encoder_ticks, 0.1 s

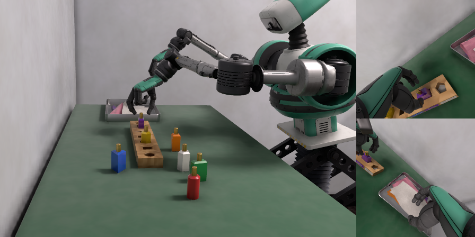R joints 64 75 -28 107 79 -79 13, 543 -359 170, -1 0 -100, 98 20 -1, 32, tips 15 23 124, 23 70 125, 7 70 125, -10 40 66, -21 39 60. L joints 102 10 -86 81 49 -87 80, 625 -44 90, 5 3 -100, -98 -18 -5, 38, tips 15 -20 124, 23 -73 125, 7 -73 125, -10 -40 66, -21 -39 60. Torso joints 158. Base. Camera 618 1174 370, -10 -97 -24, -99 9 5
2778,2900,1728,3263,2943,1148,2199,32,15,23,124,23,70,125,7,70,125,-10,40,66,-21,39,60,3214,2167,1069,2965,2601,1055,2954,38,15,-20,124,23,-73,125,7,-73,125,-10,-40,66,-21,-39,60,158,0,0,2048

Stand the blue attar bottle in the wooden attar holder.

2778,2900,1728,3264,2943,1148,2200,32,15,23,124,23,71,125,6,70,125,-10,40,66,-21,39,59,3228,2175,1085,2970,2613,1041,2939,37,15,-20,124,23,-73,125,7,-73,125,-10,-40,66,-21,-39,60,158,0,0,2048
